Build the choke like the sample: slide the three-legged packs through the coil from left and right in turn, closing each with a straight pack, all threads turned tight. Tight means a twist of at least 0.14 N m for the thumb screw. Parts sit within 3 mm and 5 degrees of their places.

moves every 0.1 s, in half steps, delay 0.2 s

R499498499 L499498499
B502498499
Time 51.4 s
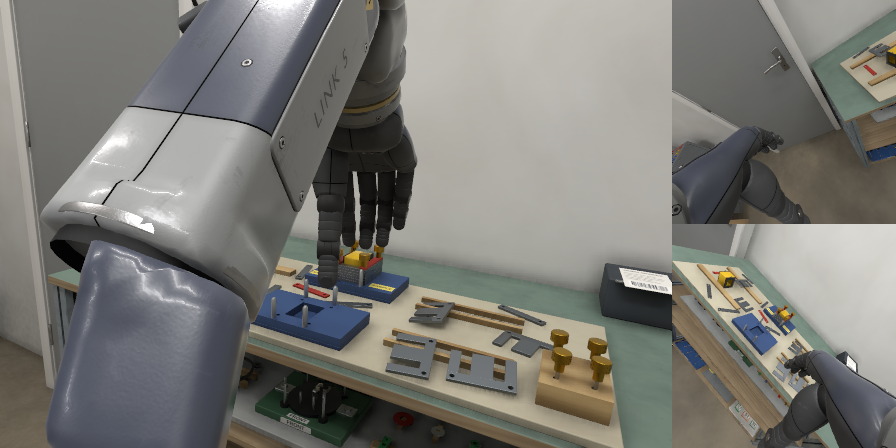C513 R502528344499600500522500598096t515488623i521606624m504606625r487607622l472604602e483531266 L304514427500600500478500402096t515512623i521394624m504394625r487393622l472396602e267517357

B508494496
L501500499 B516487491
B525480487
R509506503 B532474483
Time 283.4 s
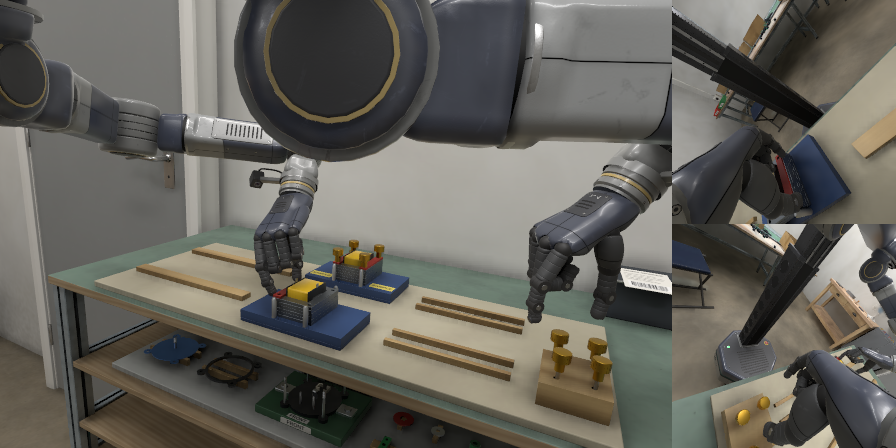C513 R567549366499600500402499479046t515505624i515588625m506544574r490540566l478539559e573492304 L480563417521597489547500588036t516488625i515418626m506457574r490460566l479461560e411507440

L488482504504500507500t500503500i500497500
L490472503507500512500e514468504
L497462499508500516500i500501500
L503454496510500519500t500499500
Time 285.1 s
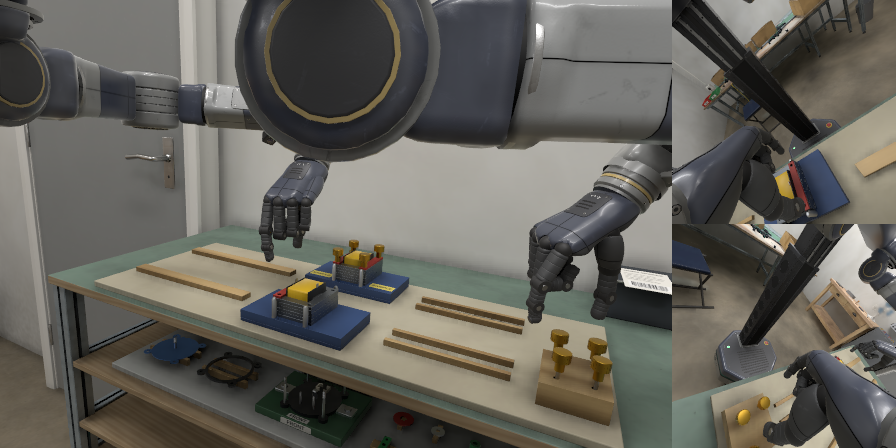C513 R567549366499600500402499479046t515505624i515588625m506544574r490540566l478539559e573492304 L480549418500600500540500591045t515494625i515412625m506457574r490460566l479461560e419494440

L504502516502414499500e425508503
L503502519500410500500e423502500
L503502519500408500500e423502495
L505504518500408500500e426496492
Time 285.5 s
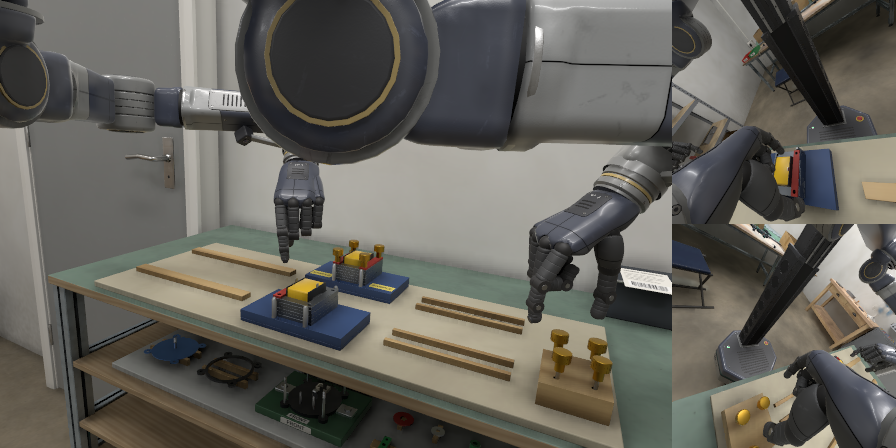C513 R567549367499600500402499479046t515505624i515588625m506544574r490540566l478539559e573492304 L481550421500600501489499599045t515494625i515412625m506457574r490460566l479461560e406497441

L505502518499408498500e431486489
L506502520501408497500e439476487
L505504518502410499500e451458488
L504502516500418500500e475442491
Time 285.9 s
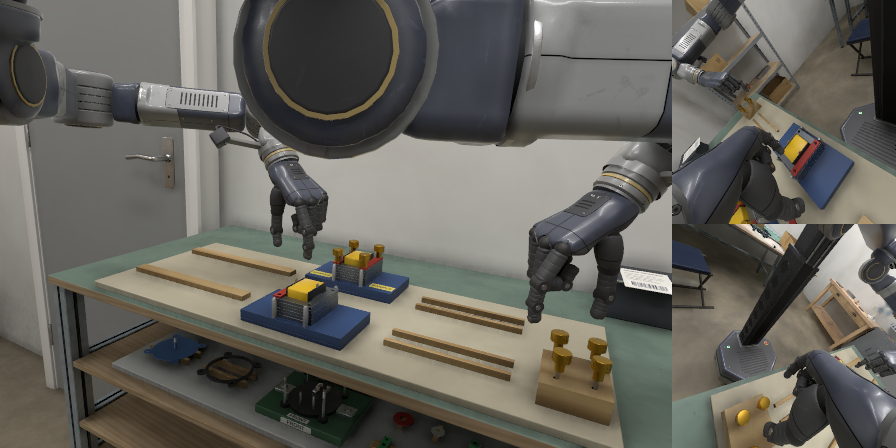C513 R567549366499600500402499479046t515505624i515588625m506544574r490540566l478539559e573492304 L483551426499600500427499568045t515494625i515412625m506457574r490460566l479461560e390495439

L505502513499428498500e498422492
L506502511499434498500e516408492
L505502509500440500500e520434494
L503502510500442500500e524472499
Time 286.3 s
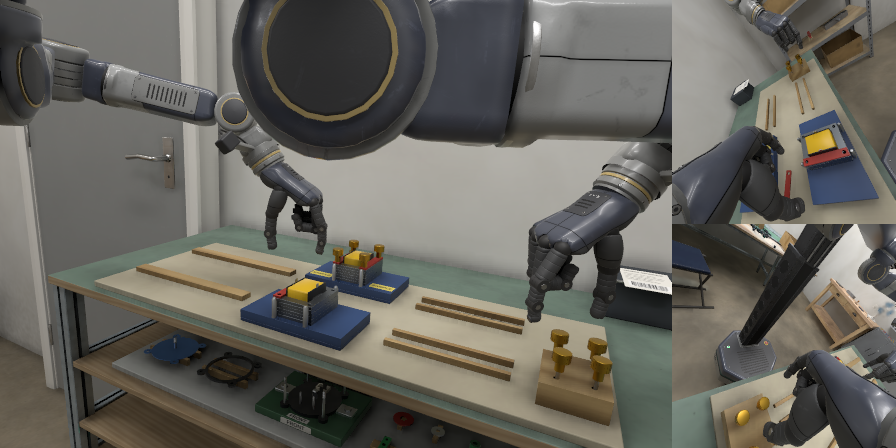C513 R567549366499600500402499479046t515505624i515588625m506544574r490540566l478539559e573492304 L484552430499600500401499512045t515494625i515412625m506457574r490460566l479461560e383482437

L503504510500440500500e527490504
L502504512500434500500e530504509
L504504516500428500500e541516513
L507504517502420499500e556520516
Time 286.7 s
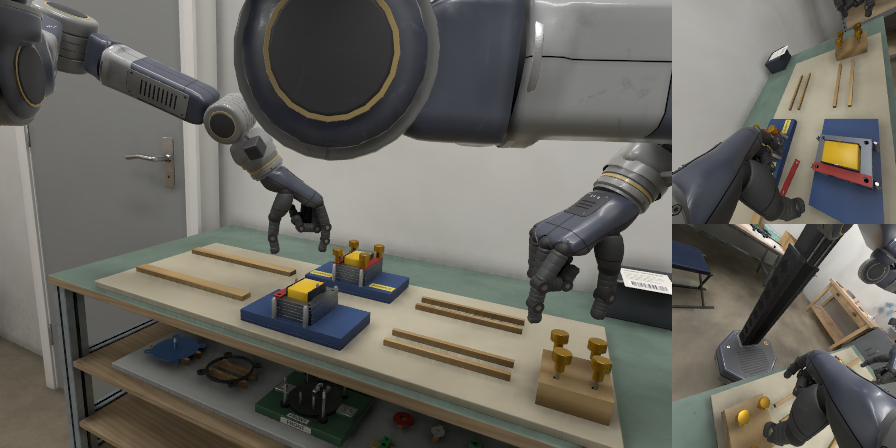C513 R567549366499600500402499479046t515505624i515588625m506544574r490540566l478539559e573492304 L485553432499600500406499467045t515494625i515412625m506457574r490460566l479461560e388472437

L507506517502412499500e574522515
L508506519500408500500e587520511
L506508520500408500500e597524503
L505510518500406500500e594526498
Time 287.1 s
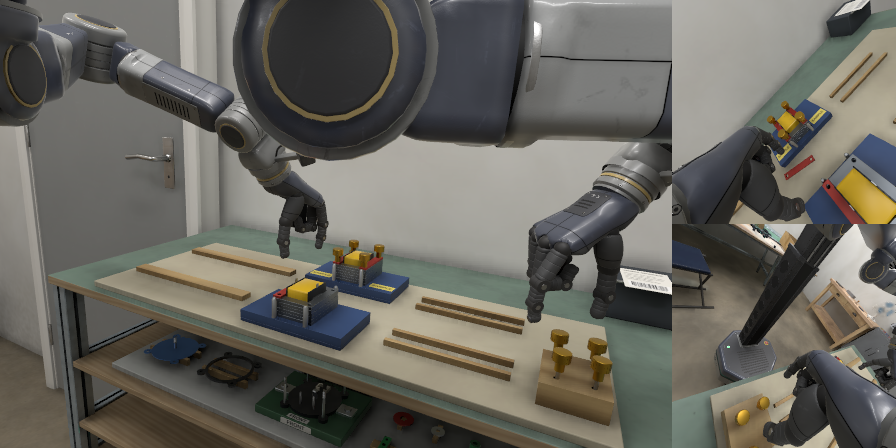C513 R567549367499600500402499479046t515505624i515588625m506544574r490540566l478539559e573492304 L486554436500600500441500419045t515494625i515412625m506457574r490460566l479461560e400476439

L505512518500406500500e593532492
L505512518499408503500e582534488
L505512518499408503500e577538484
L504512516500416500500e561534483
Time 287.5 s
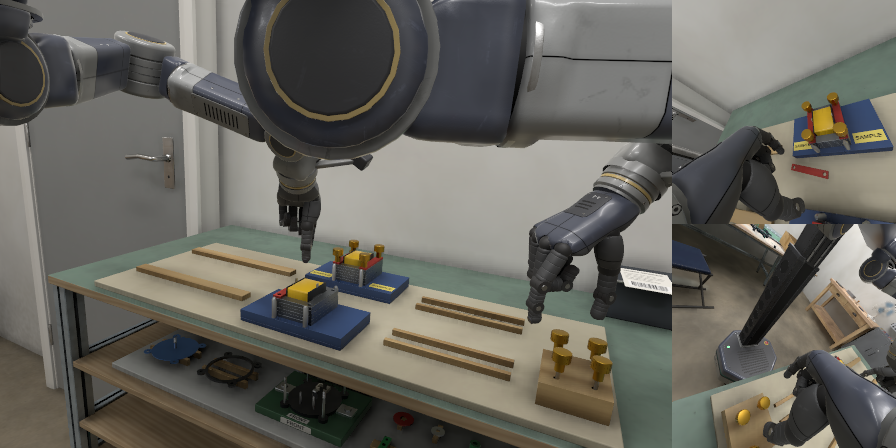C513 R567549366499600500402499479046t515505624i515588625m506544574r490540566l478539559e573492304 L488556441501600500509500400045t515494625i515412625m506457574r490460566l479461560e420482439

L502512512500430500500
L500508509500448500500e534516487
L498504505500468500500e524500490
L499502503500484500500
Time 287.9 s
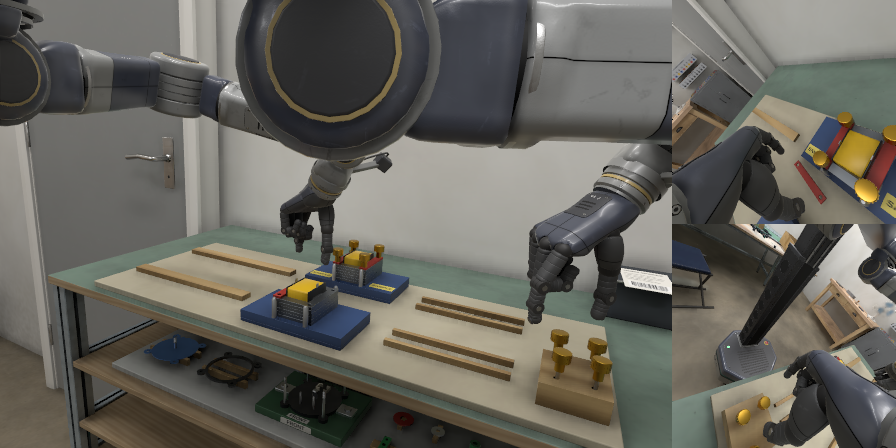C513 R567550366499600500402499479046t515505624i515588625m506544574r490540566l478539559e573492304 L490559444500600500566499425045t515494625i515412625m506457574r490460566l479461560e433489436

hold
hold
L497498499500500500500
hold
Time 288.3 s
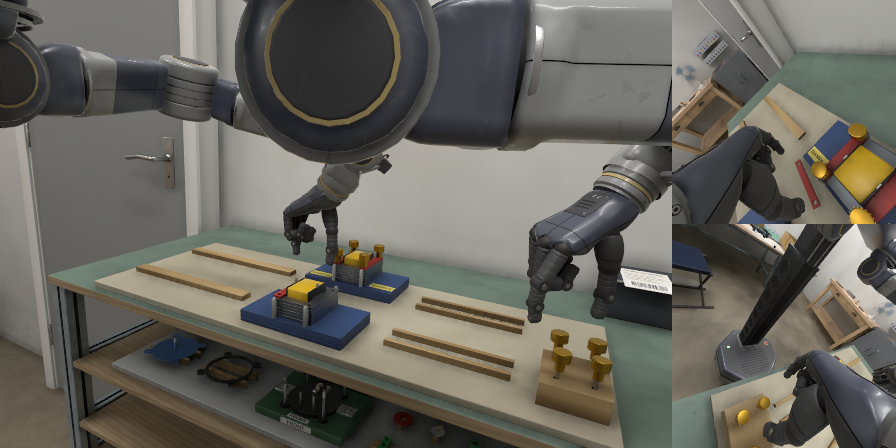C513 R567549366499600500402499479046t515505624i515588625m506544574r490540566l478539559e573492304 L490560445500600499578500437045t515494625i515412625m506457574r490460566l479461560e437489435

hold
L497506499
L498512501
L501524502
L502536504502502499500
L502544504
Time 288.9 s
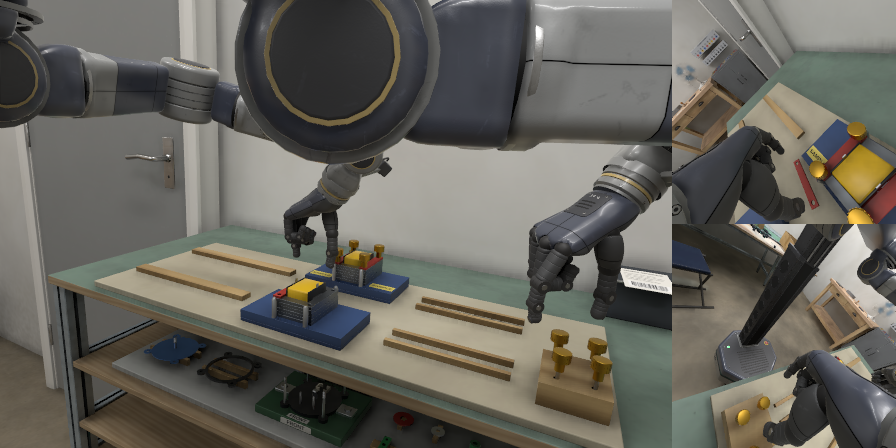C513 R567549366499600500402499479046t515505624i515588625m506544574r490540566l478539559e573492304 L490562445500600500577500437045t515494625i515412625m506457574r490460566l479461560e437490434

L500544500
L498534501
L497524499
L497514499
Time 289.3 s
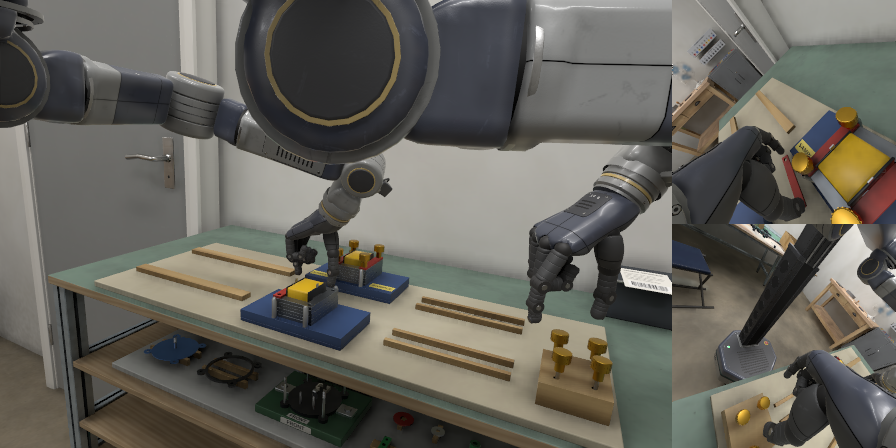C513 R567549366499600500402499479046t515505624i515588625m506544574r490540566l478539559e573492304 L491571446500600500577500436045t515494625i515412625m506457574r490460566l479461560e439496434

L497508499e505500497
L497506499
L497506499
hold
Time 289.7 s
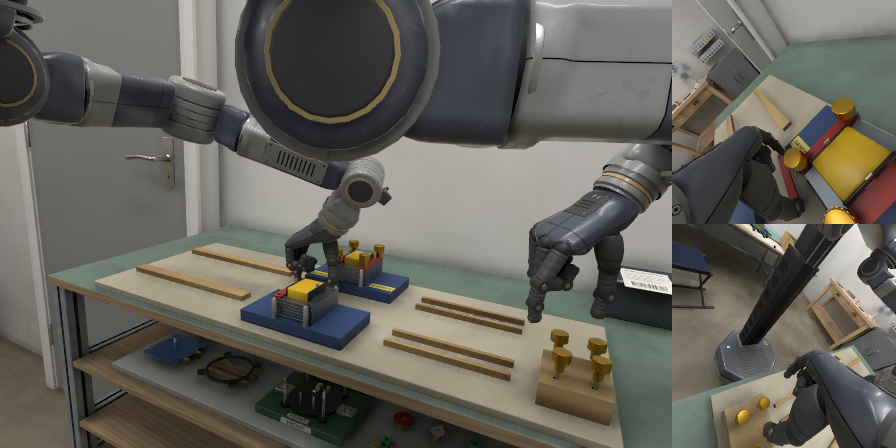C513 R567549366499600500402499479046t515505624i515588625m506544574r490540566l478539559e573492304 L491574446500600500577500436045t515494625i515412625m506457574r490460566l479461560e439498433

hold
Lt500496500i500505500
hold
Lt500496500i500506500
Lt500496500i500506500
Lt500496500i500501500
Lt499500500i500501500
Lt500492500i501509500m500500499r500500499l500500499
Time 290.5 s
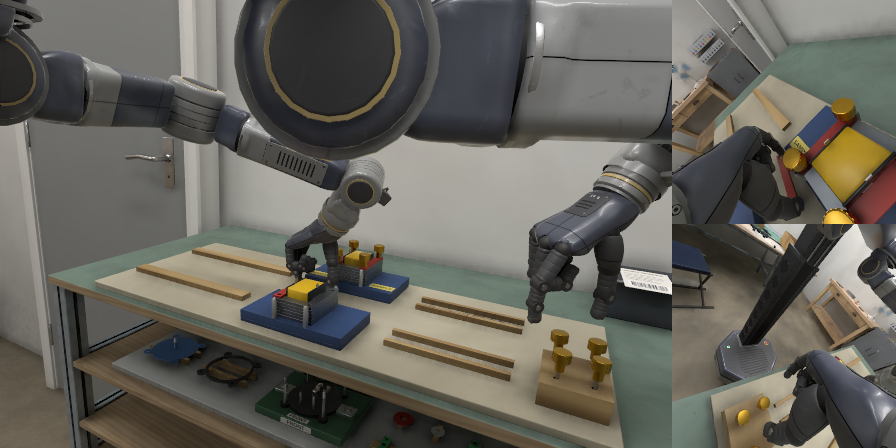C513 R567549366499600500402499479046t515505624i515588625m506544574r490540566l478539559e573492304 L491575446500600501577500436043t515493624i515414625m506457574r490460566l479461560e439498433

Lt500484499i501517499m500500497r500500497l500500497
Lt501478498i502523498l501500497
Lm500500497r500500497
Lm500500497r500500497l501499498
Lm500500497l500500498
L499502498m500500497r500500497l500500498
